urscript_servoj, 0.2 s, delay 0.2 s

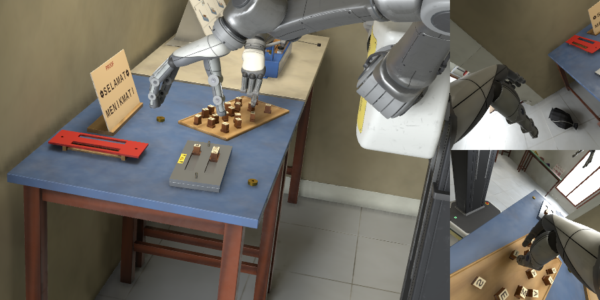R joints 54 95 -86 99 -40 58 72, 438 -415 70, 0 0 -100, -11 99 0, 12, tips 15 30 134, 16 71 136, 7 47 80, -11 44 71. L joints 33 133 -27 144 93 -40 54, 445 399 333, 0 0 -100, -100 0 0, 104, tips 9 10 133, 25 -112 135, 6 -113 135, -11 -113 131. Torso joints 683. Base. Camera 152 1683 815, 15 -90 -40, -97 -21 9
servoj([0.9344, 1.6560, -1.4959, 1.7232, -0.6927, 1.0168, 1.2544]) # right
rq_move(226) # right
set_thumb([0.015, 0.030, 0.134]) # right
set_index([0.016, 0.071, 0.136]) # right
set_middle([0.007, 0.047, 0.080]) # right
set_ring([-0.011, 0.044, 0.071]) # right
servoj([0.5800, 2.3252, -0.4776, 2.5130, 1.6156, -0.6973, 0.9387]) # left
rq_move(0) # left
set_thumb([0.009, 0.010, 0.133]) # left
set_index([0.025, -0.112, 0.135]) # left
set_middle([0.006, -0.113, 0.135]) # left
set_ring([-0.011, -0.113, 0.131]) # left
set_torso([0.683])
set_base([0.000, 0.000, 0.0000])

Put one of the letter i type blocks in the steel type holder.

servoj([0.9280, 1.6588, -1.4958, 1.7180, -0.6827, 1.0121, 1.2500]) # right
rq_move(225) # right
set_thumb([0.015, 0.031, 0.134]) # right
set_index([0.016, 0.070, 0.136]) # right
set_base([0.000, 0.000, -0.0003])
